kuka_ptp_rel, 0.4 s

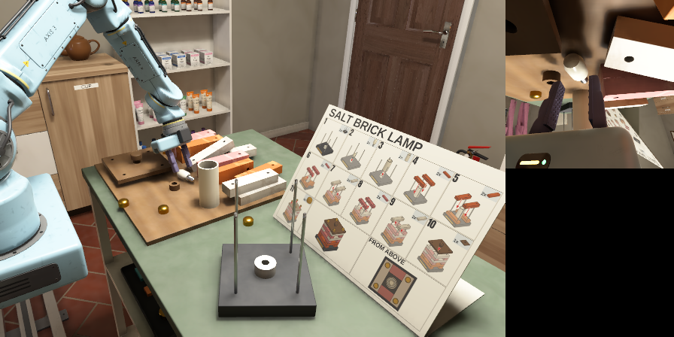R joints -43 53 -18 104 -27 40 112, 519 182 55, 10 -42 -90, 97 23 0, 35. Torso joints 572. Base. Camera 119 -720 544, 51 73 -46, 83 -56 2

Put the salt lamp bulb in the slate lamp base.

PTP_REL {A1 0.07, A2 2.99, A3 0.01, A4 -0.81, A5 0.90, A6 -2.37, A7 1.34}
